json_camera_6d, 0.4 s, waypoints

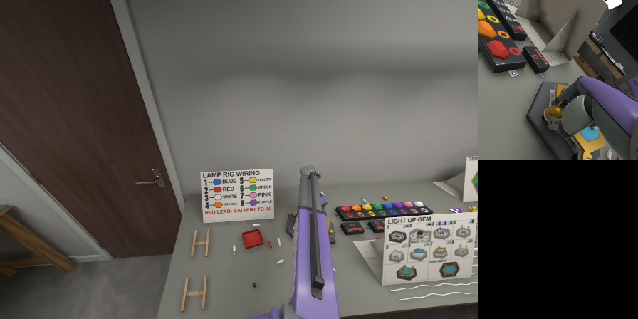R 448 285 927, 0 82 57, 45 51 -73, 20, tips 15 29 122, 24 64 123, 6 64 123, -8 28 65, -17 31 56. Base. Camera 1703, 0 -82 -57
{"arm": {"position": [0.448, 0.285, 0.927], "rotation": [0.892, -0.257, 0.372, 0.452, 0.510, -0.732], "gripper": 0.020, "thumb": [0.015, 0.029, 0.122], "index": [0.024, 0.064, 0.123], "middle": [0.006, 0.064, 0.123], "ring": [-0.008, 0.028, 0.065], "little": [-0.017, 0.031, 0.056]}, "base": [0.000, 0.000, 0.000]}

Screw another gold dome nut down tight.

{"arm": {"position": [0.447, 0.286, 0.926], "rotation": [0.330, -0.537, 0.776, 0.944, 0.190, -0.270], "gripper": 0.025, "thumb": [0.015, 0.026, 0.122], "index": [0.024, 0.068, 0.123], "middle": [0.006, 0.068, 0.123], "ring": [-0.008, 0.028, 0.064], "little": [-0.016, 0.031, 0.057]}, "base": [0.000, 0.000, 0.000]}
